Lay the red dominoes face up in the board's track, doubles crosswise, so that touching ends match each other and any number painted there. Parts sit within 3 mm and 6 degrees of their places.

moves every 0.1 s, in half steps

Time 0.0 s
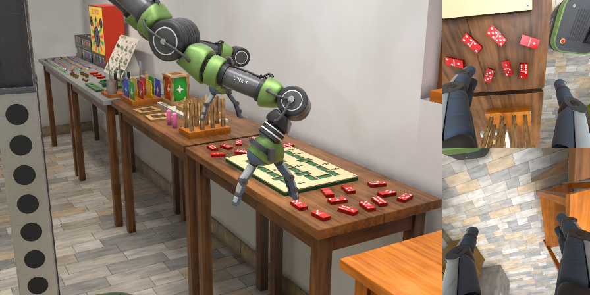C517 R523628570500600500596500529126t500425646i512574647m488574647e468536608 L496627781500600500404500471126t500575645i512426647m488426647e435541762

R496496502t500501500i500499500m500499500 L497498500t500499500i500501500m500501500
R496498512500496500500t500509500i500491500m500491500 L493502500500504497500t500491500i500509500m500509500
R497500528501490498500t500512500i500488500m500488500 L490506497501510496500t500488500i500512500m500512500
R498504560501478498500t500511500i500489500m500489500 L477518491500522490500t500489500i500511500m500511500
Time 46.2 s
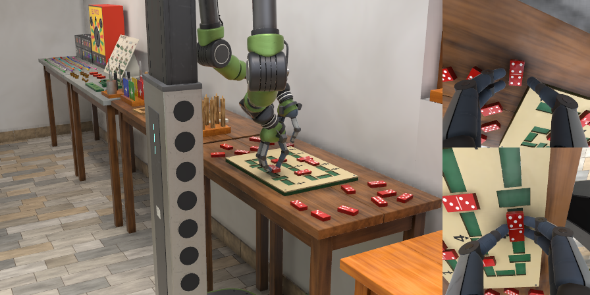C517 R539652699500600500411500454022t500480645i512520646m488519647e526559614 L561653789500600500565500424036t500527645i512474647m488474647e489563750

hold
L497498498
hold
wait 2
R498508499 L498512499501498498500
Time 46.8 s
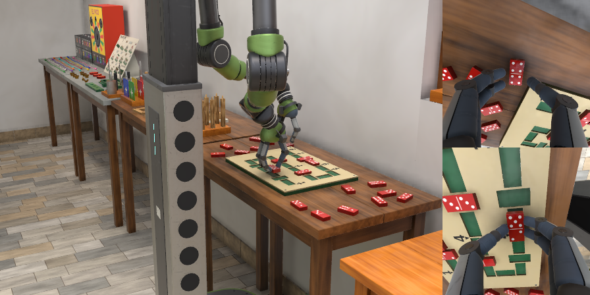C517 R539652699500600500411500454022t500480645i512520646m488519647e526559614 L560653789500600500565500424036t500527645i512474647m488474647e489563750

R498516499499500502500 L498526499
R498520499 L498532499
R498518499 L498530499
L498520499
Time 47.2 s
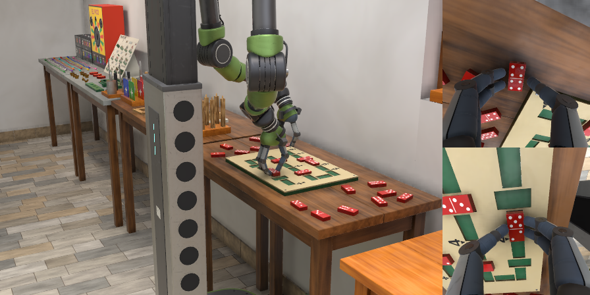C517 R539655699500600500411499454022t500480645i512520646m488519647e526559615 L560658789500600500566500425036t500527645i512474647m488474647e490563751

hold
hold
hold
Rt500506498i500495499m500494498 L502498501t500496500i500505500m500505500
R498500499t500502500i500498500m500498500 Lt500495500
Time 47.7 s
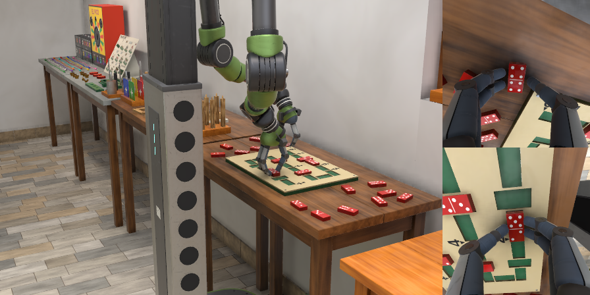C517 R539655699500600500411499454022t500480645i512520646m488519647e526559615 L560659789500600500566500425035t500526645i512475647m488475647e491563751

Rt500499500i500501500m500501500 L502498501i500505500m500505500
R498498499t500498500i500502500m500502500 Lt500495500i500506500m500505500
R500484497t500497500i500503500m500504500 Lt500495500i500505500m500505500
R506468495500502500500t500496500i500504500m500505500 L500496500t500500501i500506500m500506500
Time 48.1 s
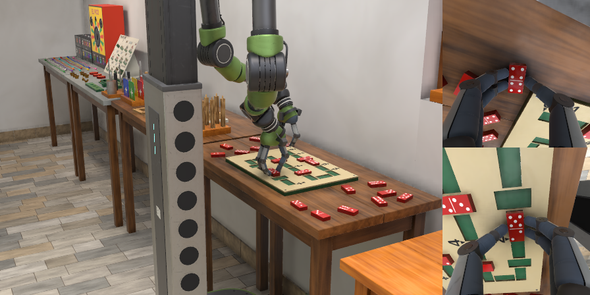C517 R539655699500600500411499454027t500477645i512522647m488521647e526559615 L561659789500600500566500425024t500521646i512480647m488480647e491563752

R536456481500520500500t500496500i500504500m500505500 L498484499t500497499i500502499m500502499
R571454463500540500500 L496468495t500493497i500504498m500504498
R603466446500560500500t500498500i500502500 L484448471500502500500t500489495i500505497m500505497
R620480436501570498500 L469434443500506500500t500491497
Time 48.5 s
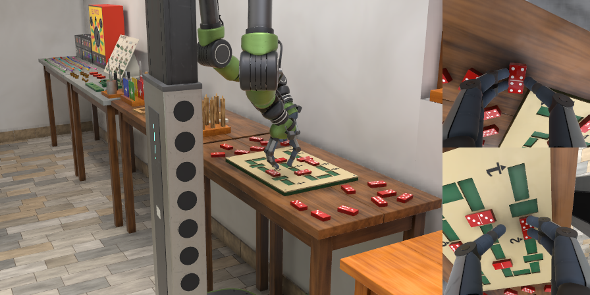C517 R549647695499600500404499471035t500474645i512525647m488526647e520558611 L560654788500600500566500425023t500520645i512480647m488480647e489563749

R629490430500576497500 L451442411500510500500i500508498m500508498
R632496430500578497500 L442460389500512500500
R635498429498578499500 L434480376499514502500t500492498
R635500429498578499500 L432492372499514502500
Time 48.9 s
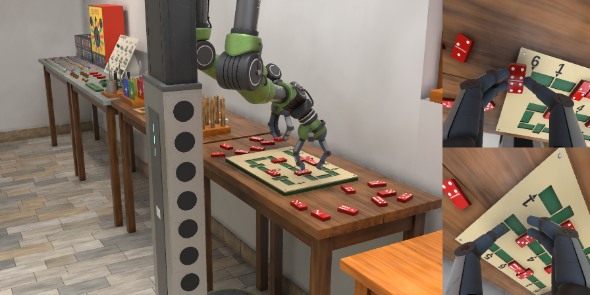C517 R571646683499600501401499516036t500473645i512526647m488526647e509559620 L552646771500600501561500421023t500520645i512481647m488481647e474562738

R636500431497578498500 L430498371498514499500
R636500431497578498500 L433500370498514499500
R636500431497578498500 L433502370498514499500
R635500429498578499500 L433502370500514500500
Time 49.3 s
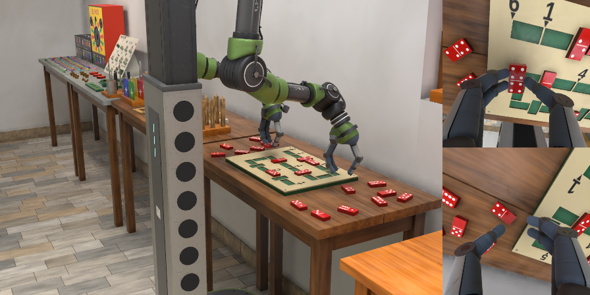C517 R594647672499600501419499558036t500473645i512526647m488526647e513562635 L540646748500600501554501416023t500521645i512481647m488481647e456558735

R634502431498576499500 L434504376498512499500
R628508435498574499500 L437508386497512500500
R611516445497564498500 L447514405497510500500
R589524456497550498500 L461520425497508500500
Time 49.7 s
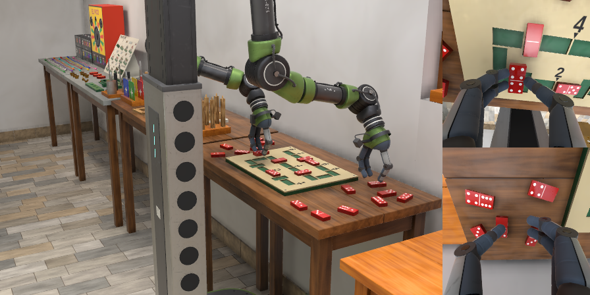C517 R616648661499600501451499587036t500473645i512526647m488526647e532563646 L530647729500600501548501412023t500521645i512481647m488481647e444554748

R554528473498530499500 L475524452
R525526486498516499500 L487524473498502499500
R506518495
L496508495
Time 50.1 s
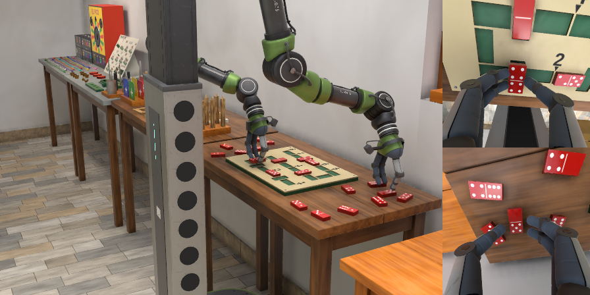C517 R623653657500600500463500593036t500473645i512526647m488526647e541562649 L527651723500600500546500411023t500521645i512481647m488481647e445554755

L498502499
hold
hold
hold
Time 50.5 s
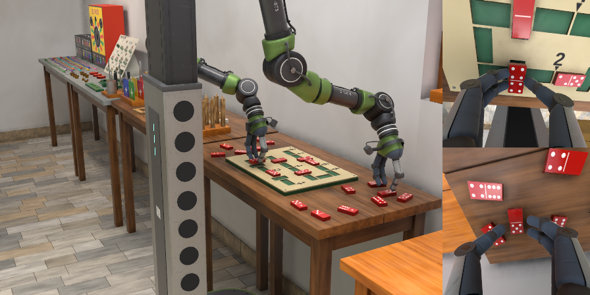C517 R623653657500600500463500593036t500473645i512526647m488526647e542562649 L527652722500600500546500411023t500521645i512481647m488481647e445554755

hold
R498512499500498500500 L497506500
R498524499 L497514500500502500500
R498532499 L497518500
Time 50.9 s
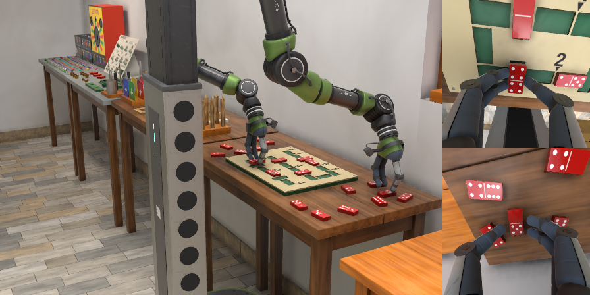C517 R623655657500600500462500593036t500473645i512526647m488526647e543561649 L527653723500600500546500411023t500521645i512481647m488481647e446554755

R498530499 L500518500
hold
R498508499
hold
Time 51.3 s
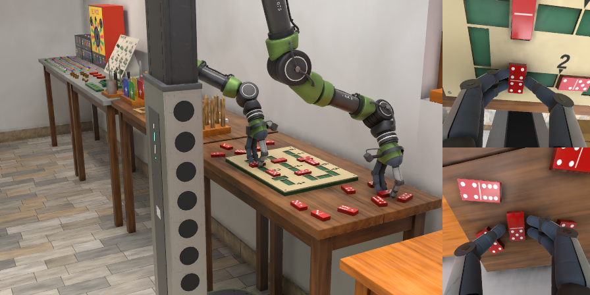C517 R623659657500600500462500593036t500473645i512526647m488526647e545561650 L527655723500600500545500411023t500521645i512481647m488481647e447555754

hold
hold
Rt500505500i500495500m500494500 Lt500496499i500504499m500504499
Lt500499500i500500501m500501500
Rt500505500i500495500 L498498499t500501500i500498500m500498500
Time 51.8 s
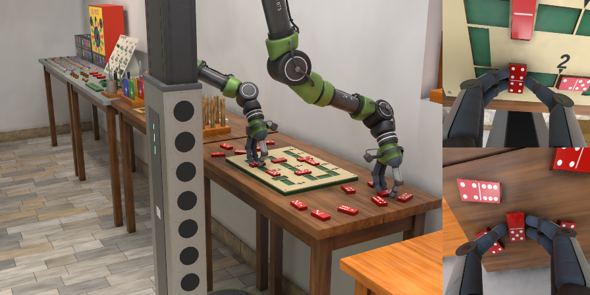C517 R623659657500600500462500593029t500476645i512523647m488522647e545561650 L527655723500600500545500411024t500521645i512481647m488481647e447555754

Rt500505500i500495500m500494500 L497496500t500503500i500497500m500497500
Rt500505500i500495500m500494500 L497484500t500504500i500496500m500496500
R497496500t500499500i500498500m500499500 L502468504500504500500t500505500i500494500m500494500
R497486500t500503499i500497499m500497499 L517458524500518500500t500503500
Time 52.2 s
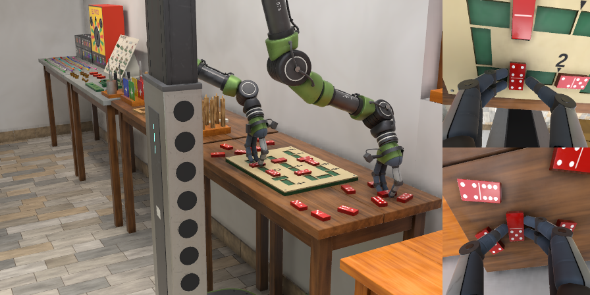C517 R623659657500600500462500593024t500478646i512520647m488519648e545561650 L527653723500600500545500411031t500525646i512477647m488477647e446554754

R496470502500496500500t500507497i500495498m500495497 L534456552500538500500m500497500
R487450515500482500500t500510496i500494497m500493497 L544466586501552498500
R474434533500462500500 L541478611501562498500
R457440553500440500500i500494498 L524490631500564500500
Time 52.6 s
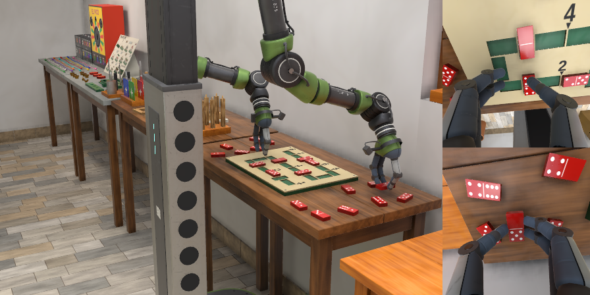C517 R621652659500600500454500589022t500480645i512520646m488519646e538562648 L533647735501600500520500402036t500527646i512473647m488474647e451557741

R444456568500424500500t500508498i500493498m500493498 L506496642502564501500
R437478578500414500500 L484496646505560496500
R434490581500410500500 L466494643510558490500
R434496581500410500500 L448494637514558488500
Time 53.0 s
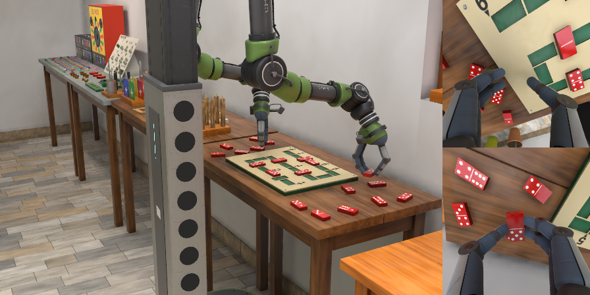C517 R611646672500600499418500558022t500480645i512519646m488519646e525563643 L533646760504600501484502401036t500527646i512473647m488474647e464560733

R434498581500410500500 L432494631520558490500
R434500581503410500500 L415496621521560498500
R434500581503410500500 L403498610520562507500
R434504578502410501500 L392504592515564513500
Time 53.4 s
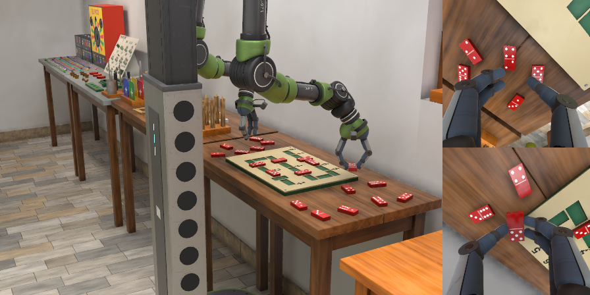C517 R600646686500600499400500508022t500480645i512519646m488519646e518563638 L520645781510599508451512414036t500527646i512473647m488474647e470561729

R438508576502414501500 L386512576509566519500
R446516567502426501500 L394522552498560520500
R456522554503440500500 L411530532489552519500
R470524535503460500500 L442534515485534514500
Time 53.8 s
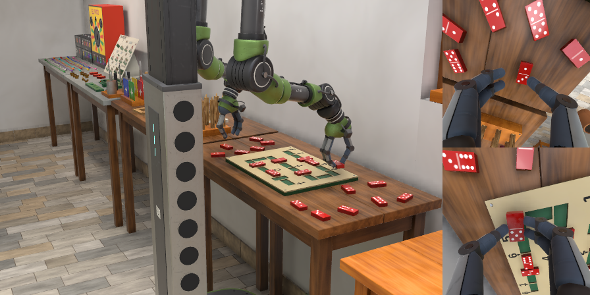C517 R592648697500600499406500466022t500480645i512519646m488519646e517563635 L504648791505600507426508433036t500527646i512473647m488474647e475561728

R484524518502478501500 L469532505489518509500
R494518505 L489522502494508505500
hold
R498502499
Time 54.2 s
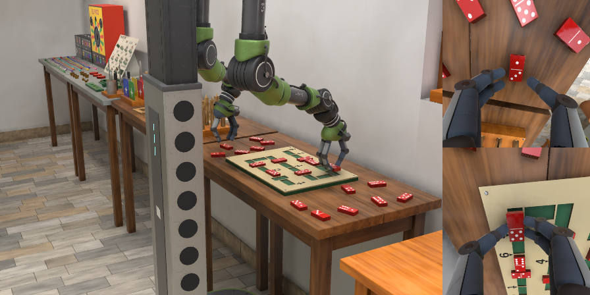C517 R589652700500600499411500454022t500480645i512519646m488519646e517563636 L499653792501600500418500442036t500527646i512473647m488474647e478562732

hold
hold
R500506497503500500500 L498514499
R500514497 L498526499502498501500
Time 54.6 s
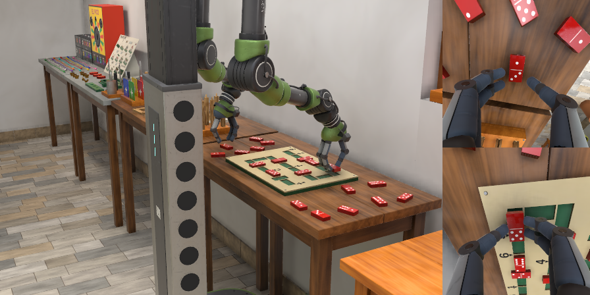C517 R589652700500600500411500454022t500480645i512519646m488519646e517563636 L499654792500600500418500442036t500527646i512473647m488474647e478562732

R500520497 L500534500
R498518499 L500530500
L500520500
hold
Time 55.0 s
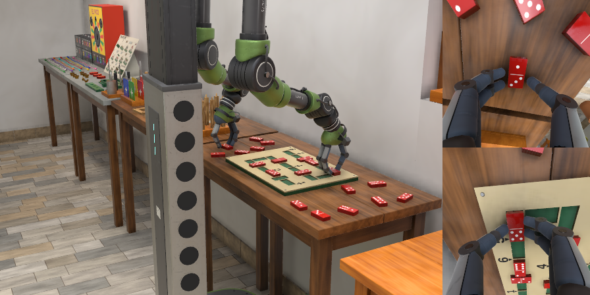C517 R589655700500600500411500454022t500480645i512519646m488519646e518563636 L499659792500600500419500442036t500527646i512473647m488474647e479562734

hold
hold
Rt500506498i500495499m500495499 Lt500496500i500506500m500505500
Rt500502500i500498500m500498500 Lt500495500m500506500
R500498500t500499500i500501500m500501500 Lt500495500i500506500m500506500
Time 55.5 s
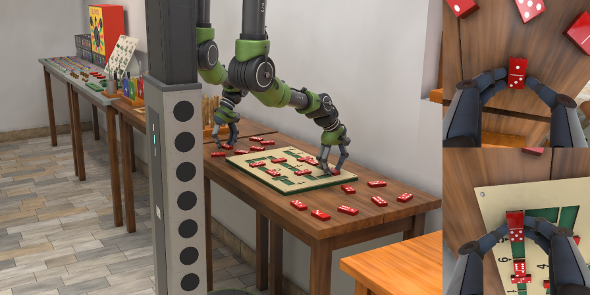C517 R589655700500600501411500454023t500479645i512520646m488519646e518563636 L499659792500600500419500442033t500525646i512475647m488476647e479562734

R498496499t500498500i500502500m500502500 Lt500495500i500507499m500506499
R498484499t500497500i500504500m500504500 Lt500495500i500507499m500506499
R497470493500504500500t500496500i500504500m500504500 L498496499t500499500i500502500m500502500
R493456473500528500500i500504500m500505500 L498482499503500500500t500496498i500503499m500503499
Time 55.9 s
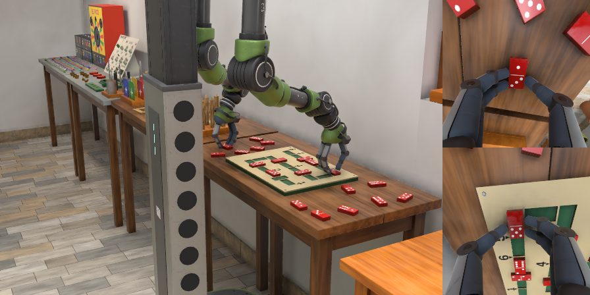C517 R589653700500600501411500454029t500476645i512523647m488522647e517563635 L499659792500600500419500442024t500522646i512481647m488481647e479562734

R484454447500554500500 L502466494504502498500t500492497i500505498m500505498
R476464424500578500500 L525442479512502494500t500490496i500507497m500507497
R473478411500592500500t500499500i500501500 L552428459517502490500
R473490407498598499500 L584436435515504486500i500507498m500507498
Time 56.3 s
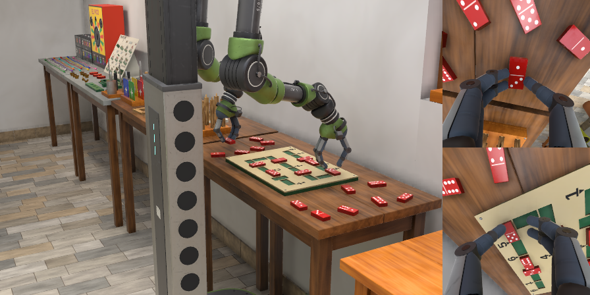C517 R586647689499600501400500491035t500474645i512525647m488526647e511561629 L503651790502600506418505442023t500520645i512481647m488481646e474561728

R473496407498600499500 L604458414509506484500
R473498407498600499500 L613480401501506486500i500508498
R474500410498600499500 L614492393494506488500
R472500409498600499500 L609498386489506492500
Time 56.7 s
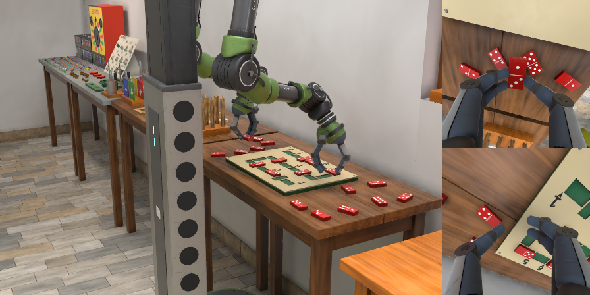C517 R581646673500600501413500549035t500473645i512526647m488526647e506560626 L521645774510599510417514445023t500520645i512481647m488480647e464560731

R472500409498600499500 L604500380486506492500
R472500409499600502500 L597500373486504495500
R472500409499600502500 L593500367487504498500
R473500407499600502500 L588502364489504502500
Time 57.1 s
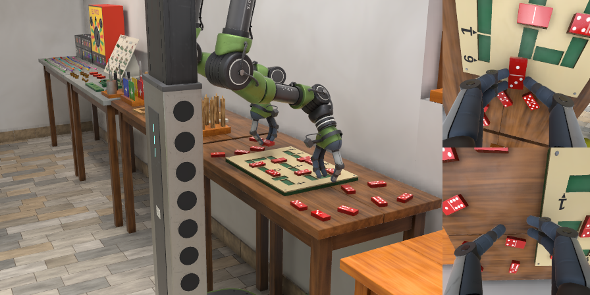C517 R577646657501600501455500589035t500473645i512526647m488526647e502559628 L539645753513599503416512447023t500520645i512481647m488480647e466561742

R472500406497600500500 L584504363490506507500
R471500407497600500500 L579504360493506513500
R471500407499600502500 L577504356496506516500
R472500409499598502500 L572504352498506516500
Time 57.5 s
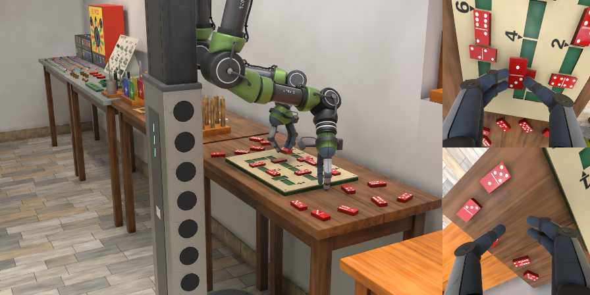C517 R573646643501600500506500600035t500473645i512526647m488526647e497559635 L551646733508600500414507449023t500520645i512481647m488480647e482563746

R472500409499598502500 L568504351501506513500
R471504410497596500500 L561504354501506508500
R472510413498592499500 L555504359499506504500
R476518424498580499500 L544510377
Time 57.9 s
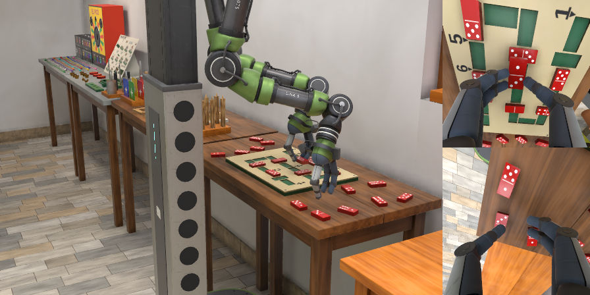C517 R568647625500600500565500576035t500473645i512526647m488526647e499560645 L563647705500600501412501453023t500520645i512481647m488480647e502562740

R480526439500566500500 L534518399497504500500
R487528463499542502500 L520524435
R491526481499522502500 L509524467
R495518494 L501518491
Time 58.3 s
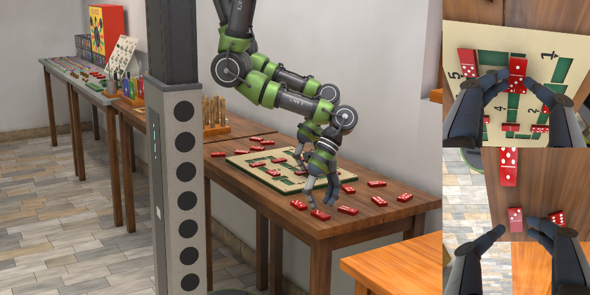C517 R566652617500600500585500553035t500473645i512526647m488526647e505561649 L568651692500600500411500455023t500520645i512481647m488480647e513558733

hold
hold
hold
R499498502
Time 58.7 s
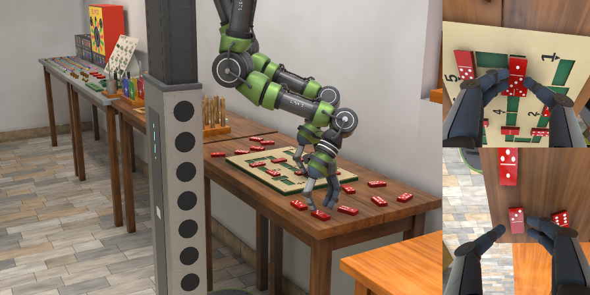C517 R565653617500600499585500552035t500473645i512526647m488526647e505561649 L568652692500600500411500455023t500520645i512481647m488480647e513558733

hold
R499506502 L500502500
R499518502501498498500 L500510500
R497528500 L499516502500498500500
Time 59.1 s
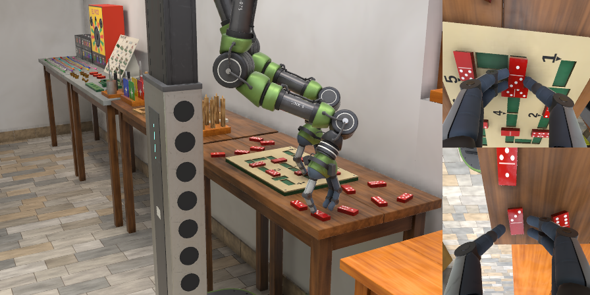C517 R565655617500600500585500553035t500473645i512526647m488526647e506561649 L568653692500600500411500455023t500520645i512481647m488480647e514558732

R497532500 L497518500
R497524500 L497514500
R499514502
hold
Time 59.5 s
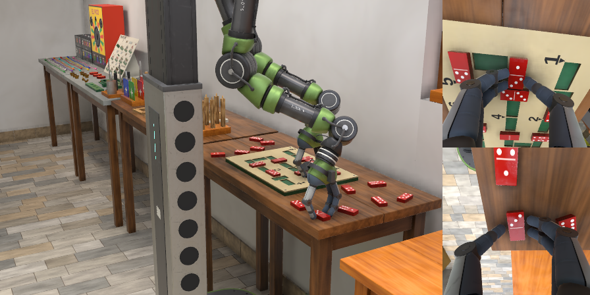C517 R565659617500600500585500553035t500473645i512526647m488526647e508562648 L568655692500600500411500454022t500520645i512481647m488481647e516557732

hold
hold
Rt500504500i500496500m500496500 L497500500t500494498i500506498m500506498
Rt500505500i500495500m500495500 L497498500t500498500i500502500m500502500
Ri500495500m500495500 Lt500501500i500499500m500499500
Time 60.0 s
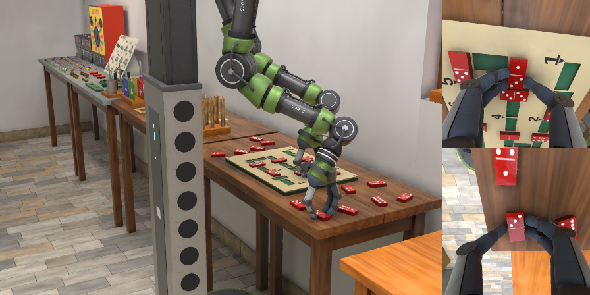C517 R566659617500600500585500553030t500476645i512523647m488523647e508562648 L568655692500600500411500454023t500521645i512481647m488480647e515557732

Rt500505500i500495500m500495500 L497496500t500502500i500498500m500498500
Rt500505500i500495500m500495500 L497484500t500503500i500496500m500496500
R497496500t500500501i500495500m500495500 L495468506500496500500t500503500i500496500m500496500
R497484500t500502499i500498499m500498499 L481454533501480498500i500496500
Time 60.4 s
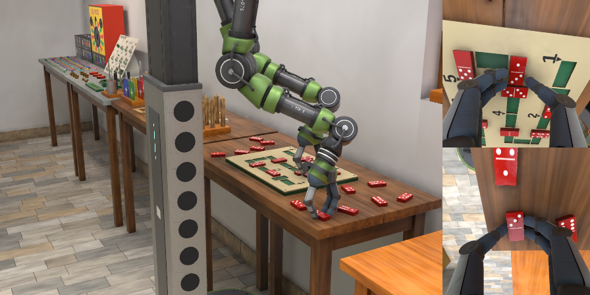C517 R566659617500600500585500553024t500478646i512519647m488519647e508562648 L568652692500600500412500453031t500524645i512477647m488477647e514558732

R498466506t500506497i500496498m500497498 L462452564501462498500
R497444532498500499500t500510496i500495498m500495498 L437466595500448500500t500501500
R495430565498502496500i500494498 L418480614500442500500t500501500
R494438601498502489500m500494498 L410492625500440500500
